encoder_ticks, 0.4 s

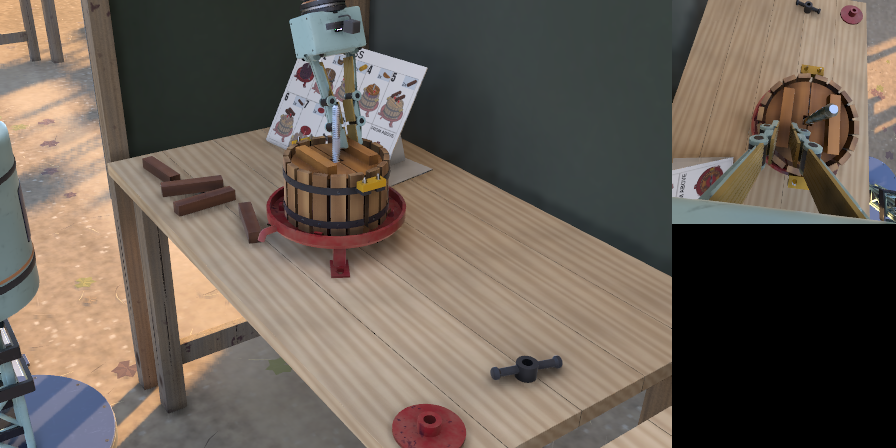R joints 16 38 111 -40 31 -72, 721 -314 965, 1 -34 -94, -100 -2 0, 21. Torso joints 153. Camera -70 -1513 1531, 47 74 -47, 84 -54 0
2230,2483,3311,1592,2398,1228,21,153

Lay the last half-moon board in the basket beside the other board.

2230,2484,3312,1590,2397,1231,33,153
